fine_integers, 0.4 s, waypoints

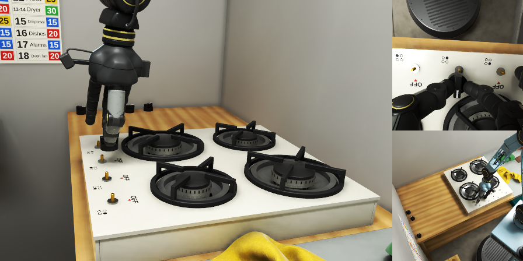R 434 -59 126, -9 8 -99, 33 94 5, 12, tips 0 -16 175, 30 95 177, 0 19 178, -30 98 175. Camera 110 -737 365, 60 74 -30, 78 -62 4
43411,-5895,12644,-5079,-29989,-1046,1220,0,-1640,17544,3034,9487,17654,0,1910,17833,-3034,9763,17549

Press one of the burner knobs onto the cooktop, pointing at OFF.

42229,-4912,11334,-4710,-30128,-992,0,0,1756,15544,3034,9480,17660,0,-3367,14213,-3034,9729,17566
